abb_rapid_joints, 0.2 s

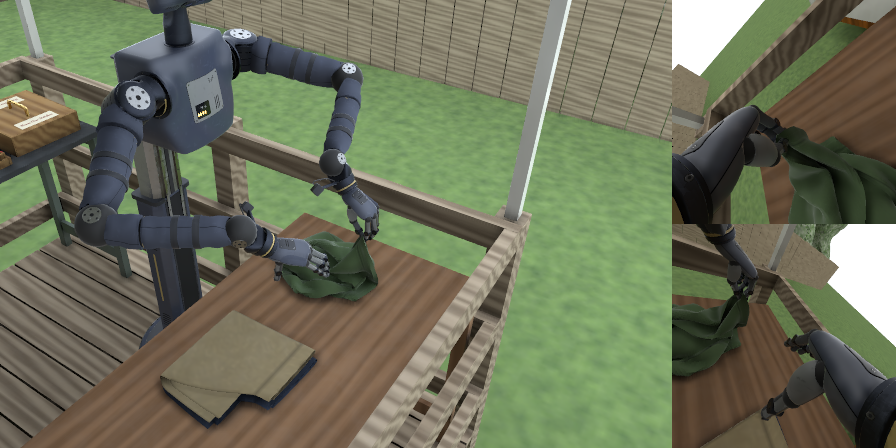R joints 42 57 -51 98 83 -44 -13, 556 -222 237, 4 22 -97, 75 63 17, 96, tips 15 -12 123, 21 105 124, 3 106 125, -12 107 122, -28 103 103. L joints 80 22 -108 91 39 -60 86, 587 40 183, 0 0 -100, -100 8 0, 0, tips 15 -55 118, 21 -61 126, 3 -59 127, -13 -51 121, -28 -53 110. Torso joints 834. Base. Camera 1187 -1194 1224, -39 71 -59, 87 49 2
T_ROB_R: MoveAbsJ [41.6,56.8,-50.8,97.9,83.1,-44.4,-13.1], vmax, fine, tool0;
T_ROB_R: g_MoveTo 96.0;
T_ROB_R: Set_thumb [14.9,-12.2,123.0];
T_ROB_R: Set_index [21.2,105.5,124.3];
T_ROB_R: Set_middle [3.5,106.1,125.5];
T_ROB_R: Set_ring [-12.4,106.9,121.7];
T_ROB_R: Set_little [-28.0,103.0,103.0];
T_ROB_L: MoveAbsJ [80.2,22.0,-108.2,91.0,39.4,-60.1,86.0], vmax, fine, tool0;
T_ROB_L: g_MoveTo 0.0;
T_ROB_L: Set_thumb [14.7,-55.4,118.1];
T_ROB_L: Set_index [21.3,-60.6,126.5];
T_ROB_L: Set_middle [3.2,-59.3,126.8];
T_ROB_L: Set_ring [-12.6,-50.7,121.5];
T_ROB_L: Set_little [-27.8,-53.4,109.6];
Set_torso [834.0];
Set_base [0.0,0.0,0.0];

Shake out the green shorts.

T_ROB_R: MoveAbsJ [41.5,56.7,-50.9,97.8,82.9,-44.3,-13.1], vmax, fine, tool0;
T_ROB_R: Set_thumb [15.0,-12.3,123.2];
T_ROB_R: Set_index [21.2,105.7,124.2];
T_ROB_R: Set_middle [3.5,106.3,125.5];
T_ROB_R: Set_ring [-12.3,106.9,121.7];
T_ROB_R: Set_little [-28.3,105.0,102.5];
T_ROB_L: MoveAbsJ [79.7,21.7,-108.6,90.0,38.9,-59.3,86.2], vmax, fine, tool0;
T_ROB_L: Set_thumb [16.6,-59.4,116.3];
T_ROB_L: Set_index [19.8,-44.8,120.5];
T_ROB_L: Set_middle [4.5,-51.4,122.4];
